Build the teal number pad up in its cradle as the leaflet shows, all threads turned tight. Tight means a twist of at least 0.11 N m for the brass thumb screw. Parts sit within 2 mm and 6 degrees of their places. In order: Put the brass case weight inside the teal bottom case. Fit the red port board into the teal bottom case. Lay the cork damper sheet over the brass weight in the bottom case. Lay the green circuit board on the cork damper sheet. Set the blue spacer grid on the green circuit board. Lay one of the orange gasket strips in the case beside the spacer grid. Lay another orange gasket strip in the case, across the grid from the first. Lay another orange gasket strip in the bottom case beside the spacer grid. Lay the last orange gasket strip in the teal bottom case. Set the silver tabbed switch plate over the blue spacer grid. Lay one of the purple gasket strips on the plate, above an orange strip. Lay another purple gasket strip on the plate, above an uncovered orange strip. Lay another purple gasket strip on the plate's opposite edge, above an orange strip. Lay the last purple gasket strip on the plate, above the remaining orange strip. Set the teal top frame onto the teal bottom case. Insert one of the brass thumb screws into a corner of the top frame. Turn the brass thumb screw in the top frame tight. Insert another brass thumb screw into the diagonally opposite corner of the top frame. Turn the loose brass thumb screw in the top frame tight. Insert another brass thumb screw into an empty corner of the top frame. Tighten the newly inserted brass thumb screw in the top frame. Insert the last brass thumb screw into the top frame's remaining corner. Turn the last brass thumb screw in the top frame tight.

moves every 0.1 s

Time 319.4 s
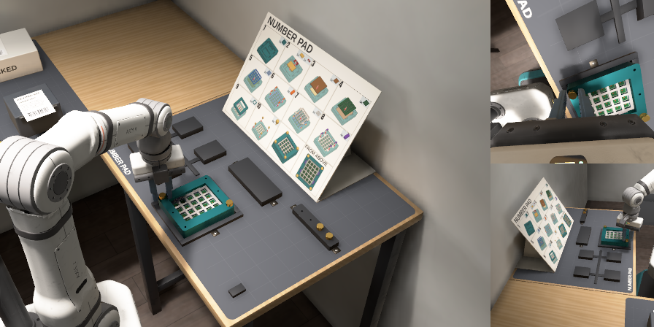C543 R451733477500600501592500539021e423636397

R500500500500443499500
R500500500500442500500
R500500500500442500500
R500499500500442500500
R500499500500442500500
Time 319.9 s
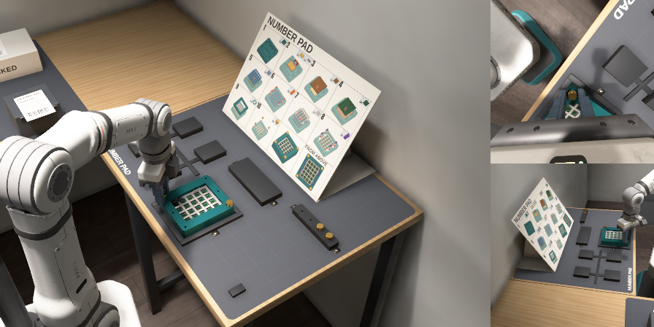C543 R451733477500600501523499597021e423636397

R500500500500443500500
R500500500500443500500
R500500500500442500500
R500500500500446500500
R500500500500466500500
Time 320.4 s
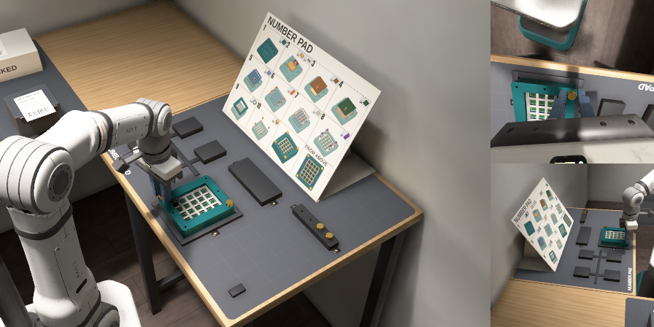C543 R451733477500600500422500562021e423636397

R500500500500487500500
hold
R500500500500500500486
hold
hold
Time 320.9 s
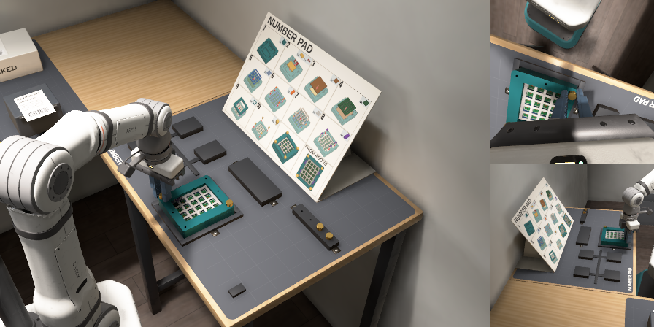C543 R451733477500600500415500553015e423636397

hold
hold
hold
R500499500501523500500
R500499500501547500500
R500499500500557500500
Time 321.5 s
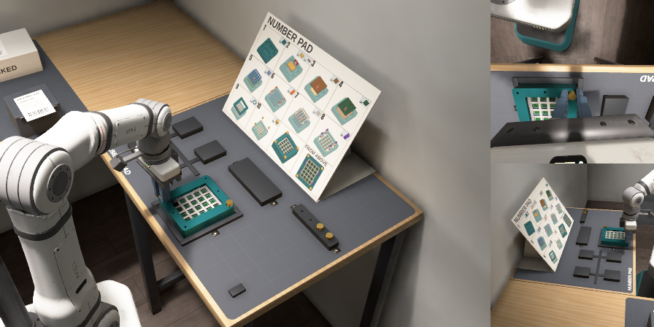C543 R451733477500600501445499583014e423636397

R500499500500557500500
R500499500500557500500
R500499500500558500500
R500499500500558501500
R500499499500558501500
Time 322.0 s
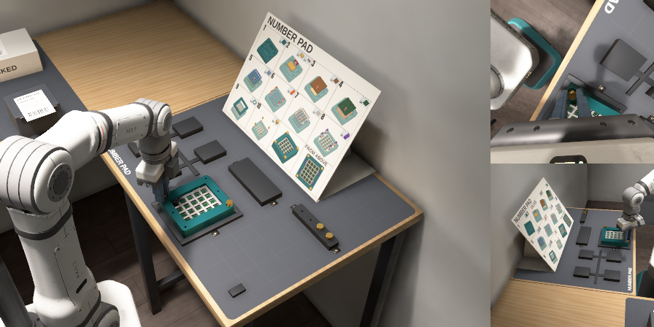C543 R451733477500600501544499590014e423636397

R500499499500558500500
R500499499500557500500
R500499499500557500500
R500499499500558500500
R500499499500558500500
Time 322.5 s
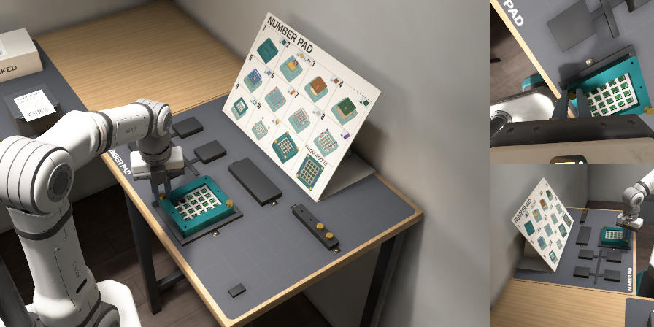C543 R451733477500600501600499507014e423636397

R500499499500558501500
R500499499500558501500
R499499499500557500500
R499500499500557500500
R499499499500558501500
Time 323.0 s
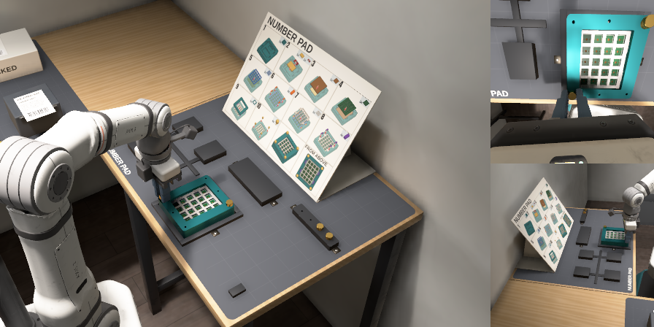C543 R451733477501600501556500417014e423636397

R499500499500558501500
R499500499500558501500
R499500499500558501500
R499500499500557501500
R499500500500557500500
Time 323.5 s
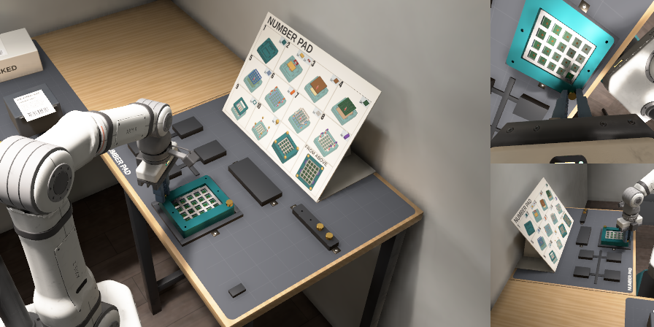C543 R451733477500600501456501410014e423636397

R499500500500558500500
R499500500500558501500
R499500500501558501500
R499500500500558500500
R499500500500554500510
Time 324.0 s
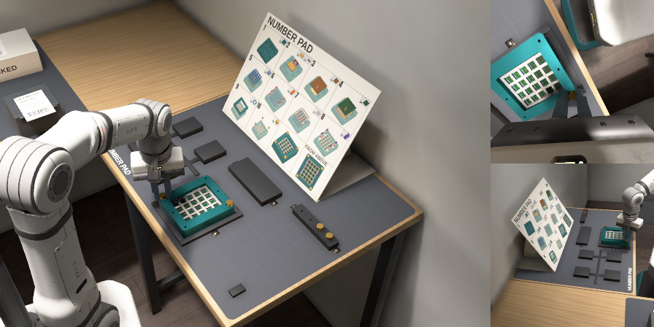C543 R451733477500600501401500483014e423636397

R499500500500534500507
R500500500500513500500
hold
R500499500500496500500
R500499500500476500500
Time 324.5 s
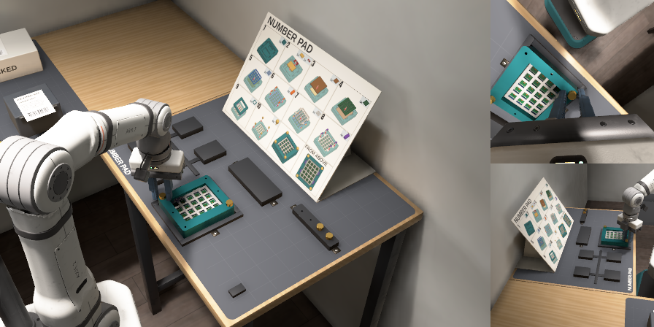C543 R451733477500600501400500508021e423636397

R500500500500455500500
R500500500500445500500
R500500500500443500500
R500500500500442500500
R500500500500442500500
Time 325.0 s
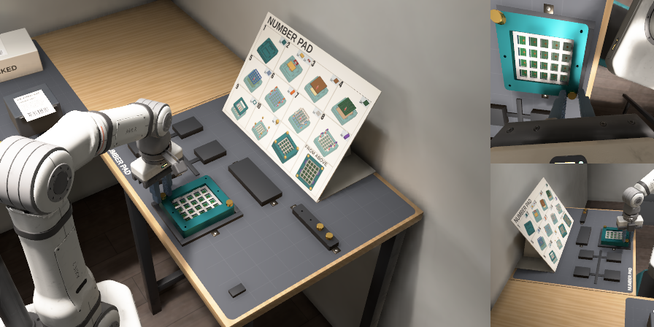C543 R451733477500600501440501420021e423636397

R500500500500443500500
R500500500500443500500
R500500500500442500500
R500500500500442500500
R500499500500442500500
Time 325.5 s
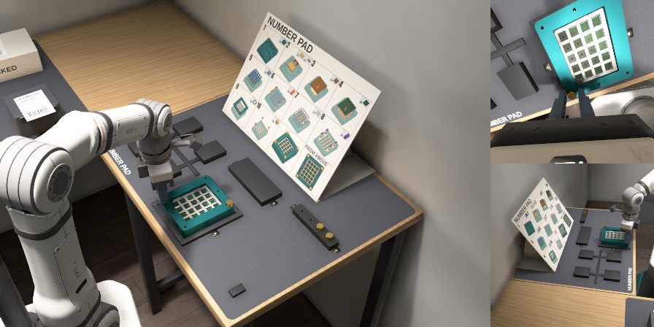C543 R451733477500600501529501404021e423636397

R500500500500442499500
R500500499500443499500
R500500499500443500500
R500500500499442500500
R500500500500442500500
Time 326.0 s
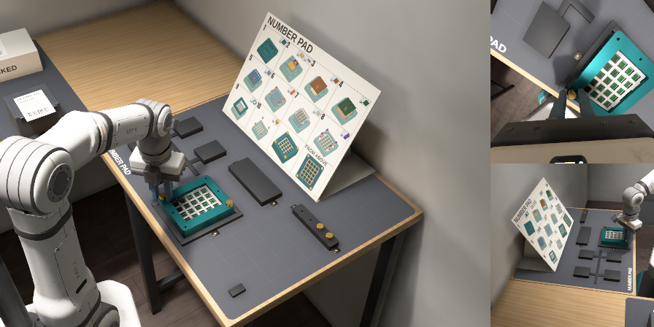C543 R451733477500600501599500488021e423636397

R500500500500442500500
R500499500500443499500
R500500501500443499500
R500500500500442500500
R500500500500442500500
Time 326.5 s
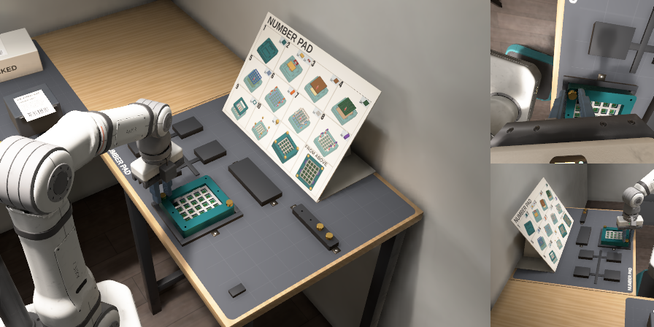C543 R451733477500600501560499580021e423636397

R500499500500442500500
R500499500500442500500
R500500500500443500500
R500500500500443499500
R500500500500442499500
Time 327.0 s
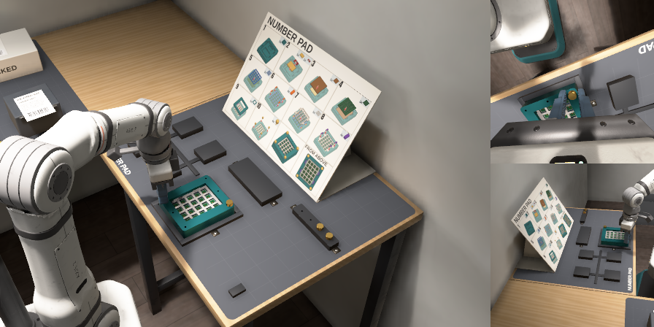C543 R451733477501600501461500592021e423636397

R500500500500442500500
R500500500500446500500
R500500500500466500500
R500500500500487500500
R500500500
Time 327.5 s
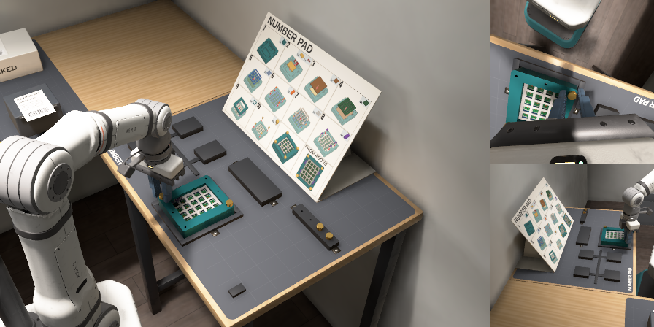C543 R451733477500600501415500552021e423636397

R500499500500500500486
hold
R500500500
hold
hold
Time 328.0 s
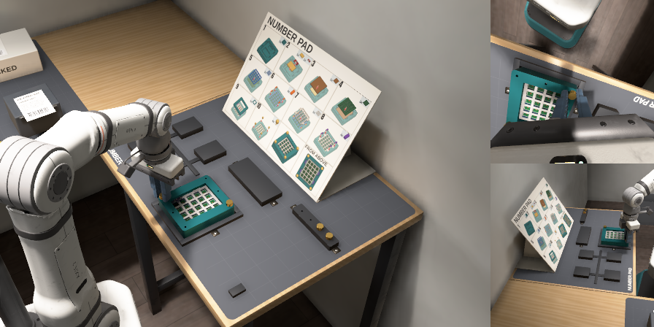C543 R451733477500600501415500552014e423636397

hold
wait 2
R500500500500521500500
R500500500500542500500
R500500500500552501500
R500500500501552501500
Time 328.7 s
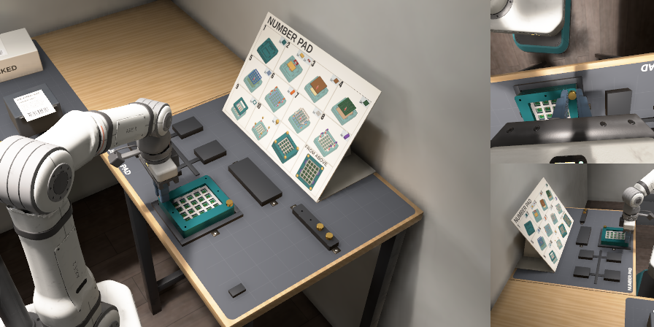C543 R451733477500600501457499590014e423636397

R500500500500552500500
R500500500500552500500
R500500500500552500500
R500500499500552500500
R500500499500552500500
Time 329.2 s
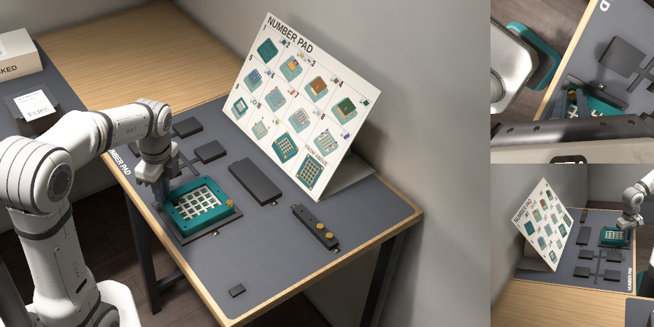C543 R451733477500600501548499588014e423636397

R500500499500552500500
R500500499500553500500
R500500499500553500500
R500500499500552500500
R500500499500552501500
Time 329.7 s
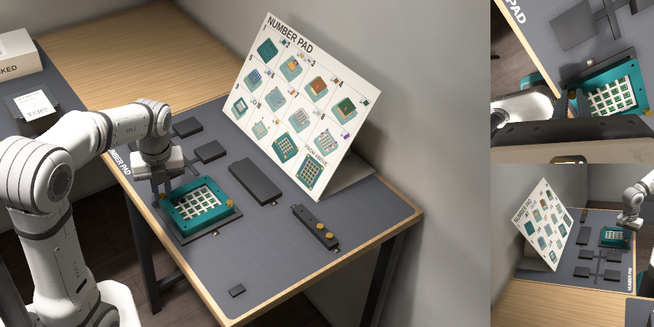C543 R451733477501600501599499512014e423636397

R500500499500552501500
R500500499500552500500
R499500499500552500500
R499500499500549500510
R499500499500531501507
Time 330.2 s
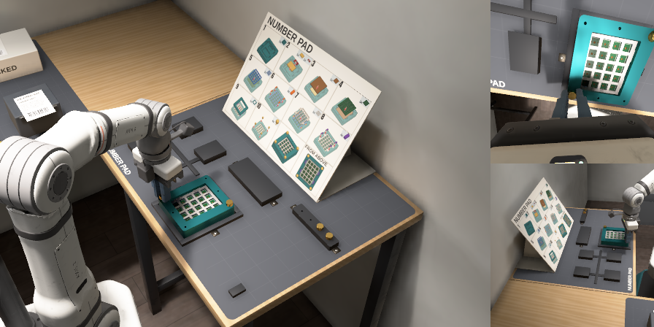C543 R451733477501600501571500429018e423636397

R499500499500512501500
hold
R500500500500498500500
R500500500500487500500
R500500500500475500500
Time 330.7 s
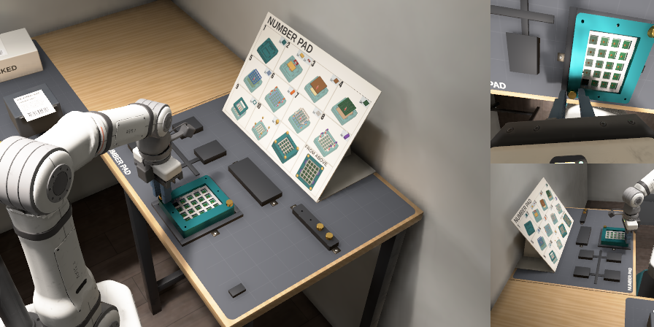C543 R451733477500600501576501435021e423636397

R500500500500469500500
R500500500500470500500
R500500500500480500500
hold
hold
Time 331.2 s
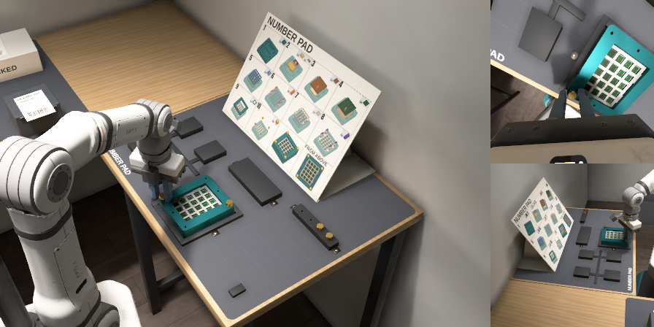C543 R451733477500600501594501465021e423636397

R500500500500500499486
hold
hold
hold
hold
